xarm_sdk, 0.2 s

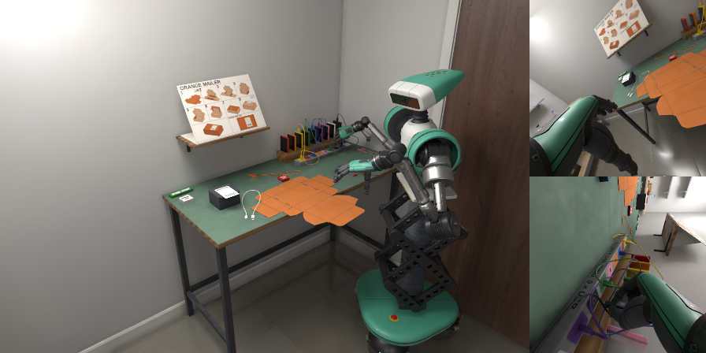R 304 -702 935, 51 -60 -62, 77 64 1, 0, tips 19 39 123, 20 57 125, 7 45 63, -10 43 56, -22 42 51. L 370 341 1129, 24 -13 -96, -84 46 -27, 96, tips 15 12 123, 21 -106 124, 4 -106 125, -13 -107 122, -28 -104 102. Base. Camera 599 1632 1763, 7 -91 -42, -100 -6 -4
right.set_servo_cartesian([304.3, -702.5, 934.6, 179.3, 51.7, 129.5])
right.set_gripper_position(0)
right.move_thumb(19.0, 38.7, 123.3)
right.move_index(20.0, 56.6, 124.5)
right.move_middle(6.7, 44.9, 62.5)
right.move_ring(-10.2, 43.4, 55.8)
right.move_little(-21.9, 42.1, 51.0)
left.set_servo_cartesian([369.8, 341.3, 1128.8, -164.3, -0.2, -118.7])
left.set_gripper_position(850)
left.move_thumb(15.1, 12.0, 123.1)
left.move_index(21.1, -105.7, 124.2)
left.move_middle(4.0, -106.2, 125.3)
left.move_ring(-12.5, -106.9, 121.5)
left.move_little(-28.1, -104.4, 102.2)
base.move(0.0, 0.0, 0.0)

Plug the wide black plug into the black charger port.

right.set_servo_cartesian([303.7, -701.8, 929.3, 179.3, 51.7, 129.4])
right.move_thumb(18.0, 58.7, 115.3)
right.move_index(20.0, 38.6, 116.5)
right.move_middle(6.7, 44.7, 63.2)
right.move_ring(-10.3, 43.7, 55.6)
right.move_little(-21.3, 41.3, 51.7)
left.set_servo_cartesian([369.7, 341.4, 1128.8, -164.3, -0.2, -118.7])
base.move(0.0, -0.1, 0.0)
